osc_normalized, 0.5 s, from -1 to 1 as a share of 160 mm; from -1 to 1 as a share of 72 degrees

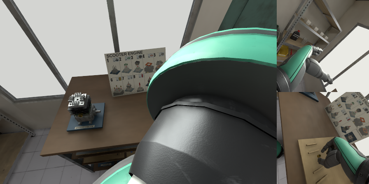R 53 -497 39, 1 -2 -100, 100 -4 1, 11, tips 15 28 124, 15 65 125, 6 43 74, -10 40 66, -21 39 59. L 402 387 520, 63 -77 -9, -78 -61 -14, 96, tips 15 12 123, 21 -106 124, 4 -106 125, -13 -107 122, -28 -104 102. Base. Head -54 48. Camera 47 -64 644, 39 -55 -74, -81 -58 0

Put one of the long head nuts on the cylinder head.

[0.001, 0.004, -0.066, 0.000, 0.000, 0.000, 0.76, 0.000, 0.000, 0.000, 0.000, 0.000, 0.000, 0.000, 0.000, 0.000, 0.000, 0.000, 0.000, 0.000, 0.000, 0.000, 0.000, 0.000, 0.000, 0.000, 0.000, 0.000, -1.00, 0.000, 0.000, 0.000, 0.000, 0.000, 0.000, 0.000, 0.000, 0.000, 0.000, 0.000, 0.000, 0.000, 0.000, 0.000, 0.000, 0.000, 0.000, 0.000, 0.000]
